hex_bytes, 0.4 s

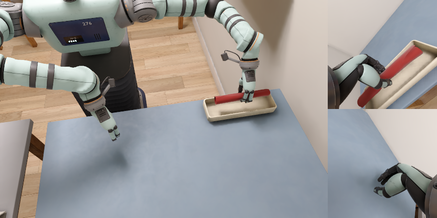R -185 684 350, 0 100 0, 50 0 -86, 16, tips 13 25 104, 18 53 105, 3 54 106. L 279 695 501, 0 100 0, -16 0 99, 20, tips 13 -20 105, 17 -52 106, 3 -53 106. Base. Camera 766, -2 84 54, 100 2 0

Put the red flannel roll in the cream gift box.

800800800800800800CC980080080080080080080080080080B7FC875800800800F17800800800800800800800800800800800800
